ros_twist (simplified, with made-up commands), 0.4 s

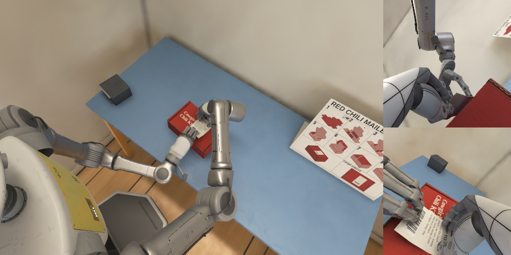R 666 80 898, -4 -1 -100, -6 100 0, 30, tips 15 26 134, 25 73 135, 7 73 134, -11 74 131. L 583 64 908, 78 43 -46, -49 -3 -87, 0, tips 18 -45 133, 25 -58 135, 7 -57 136, -11 -55 130. Base. Camera 282 -260 1828, 30 34 -89, 79 -61 3

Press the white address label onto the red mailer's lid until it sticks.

right_twist: {linear: {x: 0.000, y: 0.000, z: 0.000}, angular: {x: 0.00, y: 0.00, z: 0.00}}
right_gripper: {position: 0.030}
right_thumb: {thumb_x: 0.000, thumb_y: 0.003, thumb_z: 0.000}
right_index: {index_x: 0.000, index_y: 0.000, index_z: 0.000}
right_middle: {middle_x: 0.000, middle_y: 0.003, middle_z: 0.002}
right_ring: {ring_x: 0.000, ring_y: 0.000, ring_z: 0.000}
left_twist: {linear: {x: 0.004, y: -0.002, z: 0.008}, angular: {x: 0.00, y: 0.00, z: 0.00}}
left_gripper: {position: 0.000}
left_thumb: {thumb_x: 0.012, thumb_y: 0.029, thumb_z: 0.009}
left_index: {index_x: 0.003, index_y: -0.019, index_z: 0.007}
left_middle: {middle_x: 0.000, middle_y: -0.010, middle_z: 0.004}
left_ring: {ring_x: 0.000, ring_y: -0.003, ring_z: 0.001}
cmd_vel: {linear: {x: 0.000, y: 0.000}, angular: {z: 0.000}}
